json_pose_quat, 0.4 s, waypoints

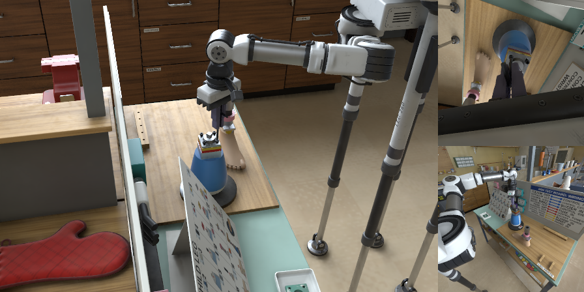R 719 205 1071, 1 -1 -100, 87 50 0, 4. Base. Camera 988 1281 1865, -19 -76 -62, -97 23 3
{"arm": {"position": [0.719, 0.205, 1.071], "rotation": [0.004, 0.502, 0.865, -0.001], "gripper": 0.004}, "base": [0.000, 0.000, 0.000]}

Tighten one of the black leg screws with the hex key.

{"arm": {"position": [0.719, 0.205, 1.063], "rotation": [0.006, 0.447, 0.894, -0.004], "gripper": 0.000}}
